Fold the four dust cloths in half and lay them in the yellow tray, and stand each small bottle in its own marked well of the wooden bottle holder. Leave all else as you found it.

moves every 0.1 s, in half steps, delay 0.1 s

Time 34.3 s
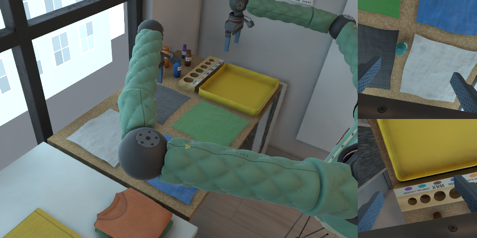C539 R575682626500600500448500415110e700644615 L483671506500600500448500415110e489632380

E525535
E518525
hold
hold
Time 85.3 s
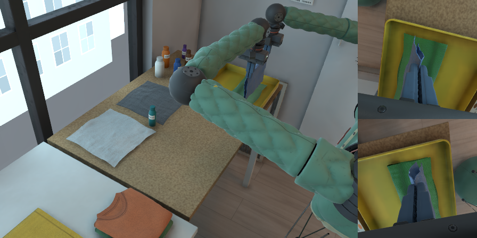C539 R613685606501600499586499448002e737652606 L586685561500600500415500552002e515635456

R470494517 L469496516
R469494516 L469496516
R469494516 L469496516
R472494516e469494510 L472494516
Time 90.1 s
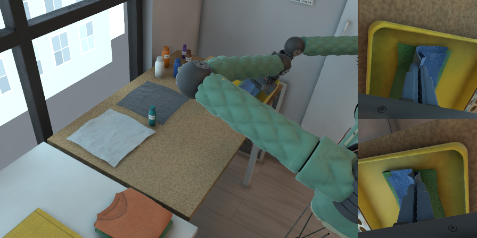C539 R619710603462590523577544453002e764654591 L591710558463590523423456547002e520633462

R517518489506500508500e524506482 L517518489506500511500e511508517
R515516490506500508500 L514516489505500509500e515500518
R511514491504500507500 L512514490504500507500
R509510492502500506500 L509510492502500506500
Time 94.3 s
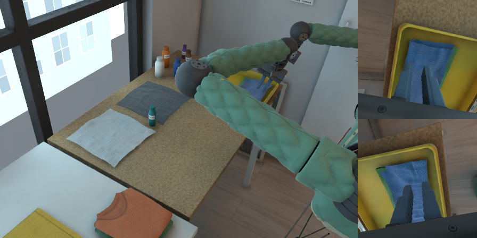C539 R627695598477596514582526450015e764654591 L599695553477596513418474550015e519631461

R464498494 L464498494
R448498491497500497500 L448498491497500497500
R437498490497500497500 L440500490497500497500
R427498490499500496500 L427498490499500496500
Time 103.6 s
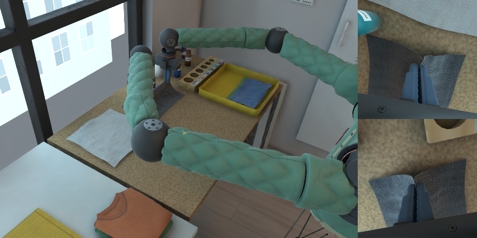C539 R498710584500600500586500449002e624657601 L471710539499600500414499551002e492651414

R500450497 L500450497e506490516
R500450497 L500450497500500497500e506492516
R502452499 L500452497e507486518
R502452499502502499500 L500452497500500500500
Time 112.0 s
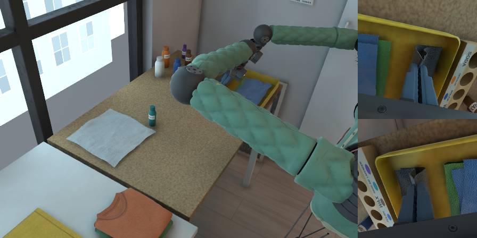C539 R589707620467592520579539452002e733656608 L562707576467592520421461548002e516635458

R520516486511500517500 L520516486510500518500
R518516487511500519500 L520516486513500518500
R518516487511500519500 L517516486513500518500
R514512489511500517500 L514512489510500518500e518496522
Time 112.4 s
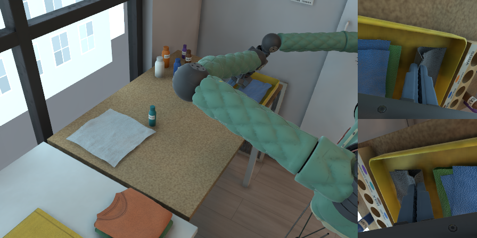C539 R593712618456586527573552455002e743657603 L566712574456586527427448545002e518634460

R512510490510500515500 L511510491507500515500e517498520
R509506492507500512500 L509506492506500511500e514500517
R508504494504498507500 L506504492505500506500
R505500496503498503500 L503500495504500505500
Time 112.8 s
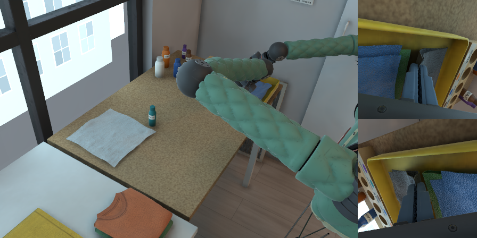C539 R596715616446578533566563459002e750656600 L569715572447578532433438541002e520632463

R502498496503500503500
hold
hold
hold
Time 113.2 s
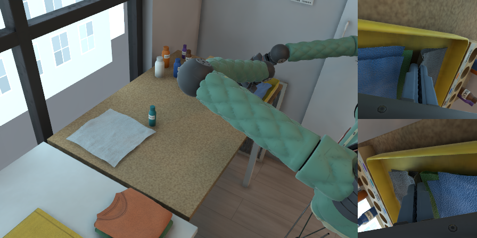C539 R596715616445576533565565460002e752656599 L569715572445577533434436540002e521631463

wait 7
R502496499500500500514 L500496497500500500514
hold
hold
hold
hold
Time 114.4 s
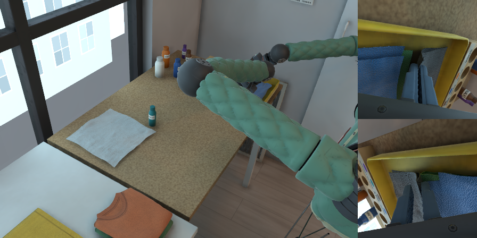C539 R596715616445576533565565460016e752656599 L569715572446577533434436540002e521631463

hold
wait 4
L503496497
R503492495 L505494496
R509486492 L509488492
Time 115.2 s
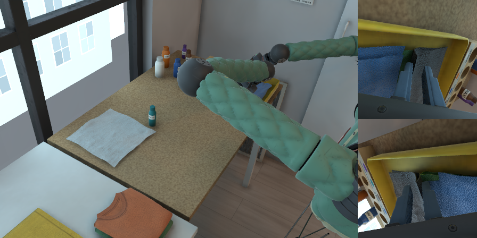C539 R596715616445576533565565460016e752656599 L570715572445577533434436540016e521631463

R514480489 L514480489
R515476487 L515474487
R517472489500500497500 L517470489
R515468490496500493500 L515468490496500495500
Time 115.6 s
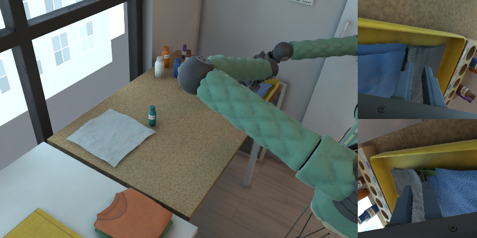C539 R599711614445576533565564460016e755655598 L572711570445577533434436540016e521629463

R511466491491500486500 L512468490491500486500
R506464492488500479500 L508464491488500479500
R505462493486500477500 L505464493486500477500
R505464493488500479500 L505464496488500479500e496502495
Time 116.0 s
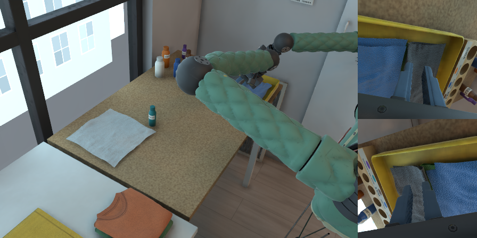C539 R601704613454585528572553456016e753654598 L575704568455585528428447544016e519628460

R506462495488500479500 L507462496489500481500e496502495
R506462495489500481500 L506462495489500481500
R503466495490500482500 L505468493490500482500
R503474495493500485500 L503476495493500488500
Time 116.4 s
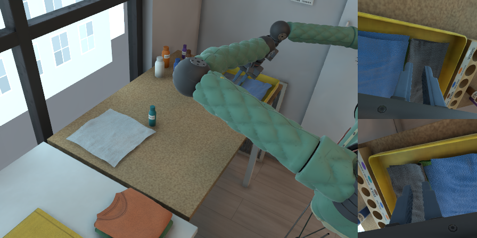C539 R603697612468593520579538452016e747655602 L576697568468593520421463548016e517628458

R502482496495502491500 L503482497494500492500
R503490497496502495500 L503488497
R502494499499500498500 L503494497499500498500
hold
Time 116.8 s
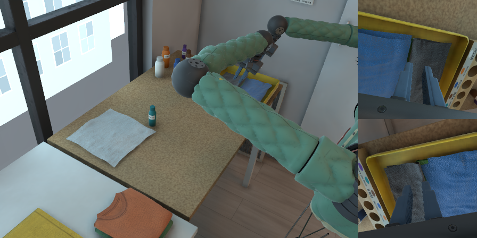C539 R603694612474595516581531450016e743654604 L576694568473595516419469550016e517629457

hold
R496496493500500500525 L495498494500500500526
R490496491 L488498489
R479496484499500498500 L479496484
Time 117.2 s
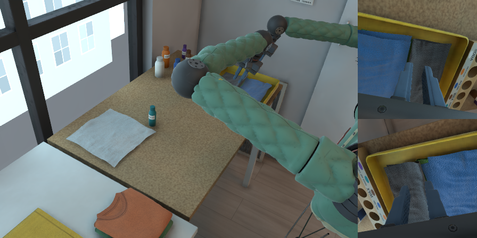C539 R602694611474595516581531450035e742654604 L575694567473595516419469550018e516629457

R469496479e457496517 L469496479500500497500e495510497
R459496472500500497500 L457498470e476508468
R449494464500500497500 L448498462499500496500
R441496458497500497500 L440496459
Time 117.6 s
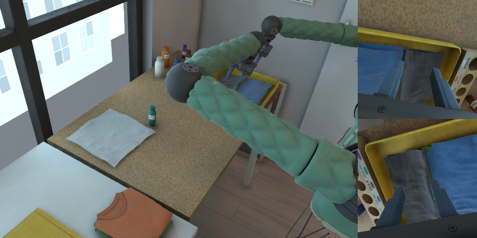C539 R595694607476596515582529450041e734654607 L567694562475595516419470550042e512629451

R437496456497502497500 L436494457497500497500
R437496456497502497500e415498523 L436496457497500497500
R436496457497500497500 L435496456497500497500
R436496457 L437496456497500497500
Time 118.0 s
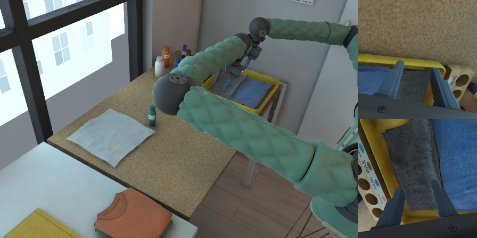C539 R581694598478597514582526449041e718654612 L553694554477596514418474551042e504630438

R435498456497500497500 L435496456497500497500
R436494457499500496500e408498511 L436496457497502497500e490512475
R435494456499500496500e410496507 L435496456497502497500e479510447
R436494454e409500506 L433496454499500496500e478514443
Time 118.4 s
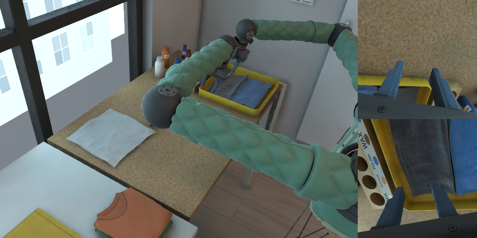C539 R566694589481597512583523449041e699654615 L539694544480597511418477552042e498632425

R435494453497500497500e410502502 L432494455499500496500e480514444
R436496457e411502499 L435494456e484512453
R436496457497500497500e410502494 L435496456497500497500e485514450
R437496456497502497500 L436498457
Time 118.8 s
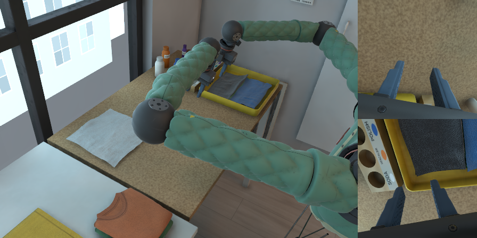C539 R551693579483598511583520448041e681653616 L524693535483598511417480552042e493633411

R437496456497502497500 L436496457497500497500
R435496456 L433496454497500497500
R435496456499500498500 L433496454499500496500
R435496456497500497500e411498480 L435496456499500496500e492512460
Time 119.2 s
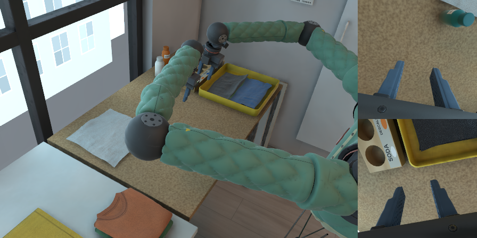C539 R537693570486599509583517447041e662653614 L509693525485599509417483553042e491635398

R436494457497500497500 L436496457497500497500e495504463
R437494456497500497500 L435496456497500497500
R437496456 L436498457497500497500
R433496454500500497500 L435496456497500497500
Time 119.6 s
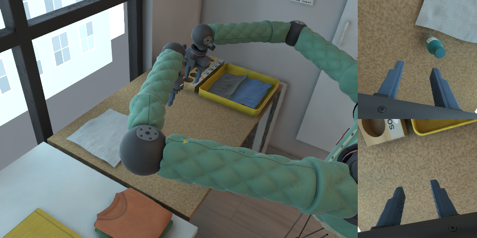C539 R523693561489599507584513447041e645652609 L494693516489599507416486553042e489636387

R435496456499500496500 L435496456497500497500
R436496457497500497500e418500464 L436496457e498510473
R435494456497502497500e417498460 L432494455499500498500e498510473
R436494454e417502457 L435494456497500497500e499508477
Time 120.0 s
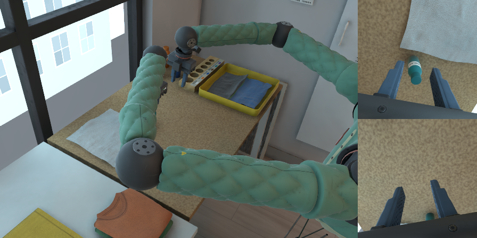C539 R508693552492600505584510446041e628651603 L479693507491599506416489553042e489638378

R437496456499500498500e420504454 L436496457497500497500
R436496457497500497500 L436496457497502497500
R436496457497500497500 L435496456497502497500
R436496457 L436496457497500497500e498508488
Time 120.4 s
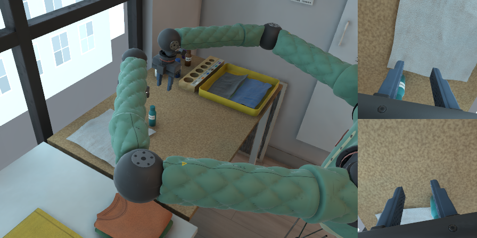C539 R493693542495600504584507446041e612650594 L464693497494600504416493554042e489639371

R440496459499500498500 L438496460497500497500e499504493
R440494459497500497500 L438494460497500497500
R440498459497500497500 L438496460
R438496460499502498500 L436494460499500498500
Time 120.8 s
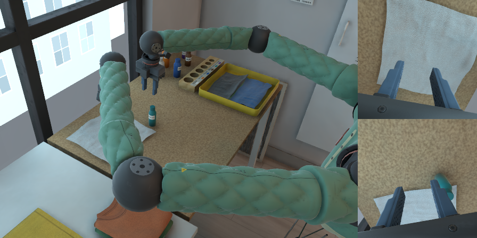C539 R478692532497600502584503446041e598649583 L450693488497600502416496554042e489639366

R438498460499502498500 L437496459497500497500
R441500460497500497500 L441500460497500497500e497506513
R447508464 L445508465497500497500
R461524475 L461524475
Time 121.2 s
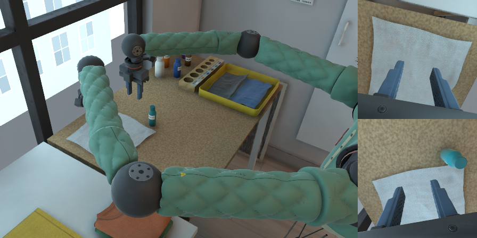C539 R464693524500600501584500445041e585649569 L435693479500600501416499555042e489640363

R476544484498500501500e467530460 L477544485
R489560493e478538477 L489560493e494540518
R499570498e486542483 L499570498e494536521
R503568500 L503566500
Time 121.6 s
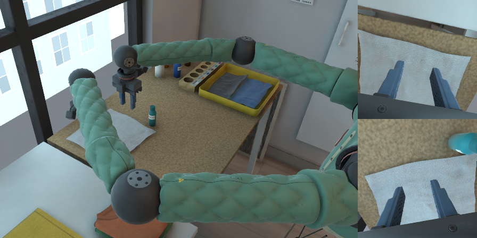C539 R459704521500600500584500445041e579654563 L430704476500600500416500555042e489645363

R506564501 L504564499
R503550500 L503550500
R503540500 L503540500
R503524500 L503524500
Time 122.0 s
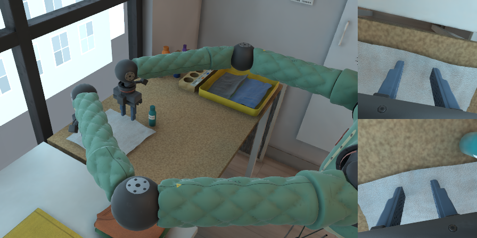C539 R459718520500600500584500445041e580661563 L430718476500600500416500555042e488651362

R503514500 L503514500
R503504500
hold
hold
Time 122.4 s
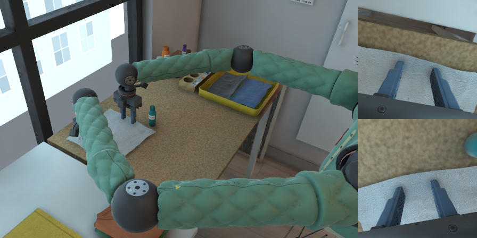C539 R459721520500600500584500445041e580664563 L430721476500600500416500555042e488653363

hold
hold
hold
R504496502 L504496502
R505496503 L505496506
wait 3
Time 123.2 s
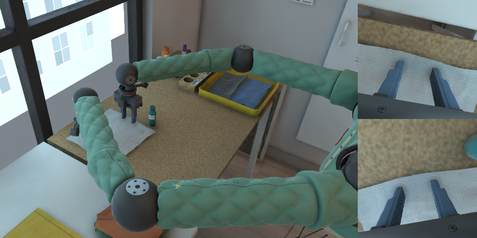C539 R460721521500600500584500445041e580664564 L431721477500600501416500555042e488653363

R502500499 L503498500
R504506499 L503504500
R504510499 L503508500498502501500
R503508500 L503506500
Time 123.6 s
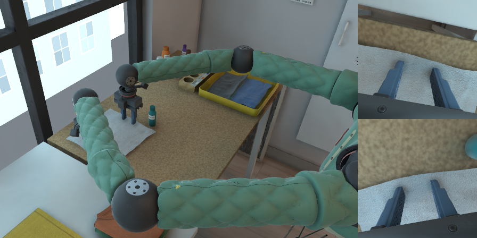C539 R460722521500600500584500445041e580664564 L431722477500600500416500555042e488654363

R503506500 L504504502
L503506500
hold
hold
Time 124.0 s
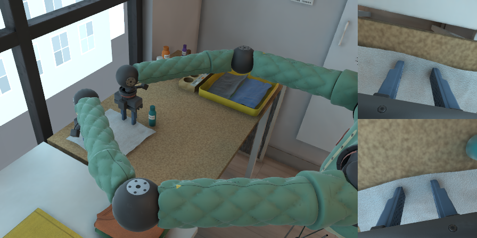C539 R460723521500600500584500445041e580665563 L431723477499600500417500555042e488654364

hold
R503504500
L504504502
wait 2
R503504500500502500492 L503504500500500500492
hold
R503504500500500500500
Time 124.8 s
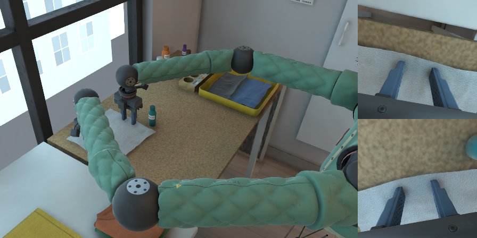C539 R460723521500600500583500445041e580665563 L431723477499600499417500555035e488654364

R503504500500500500492 L503504500502500499492
hold
R503504500500500500492 L503504500500500500492
hold
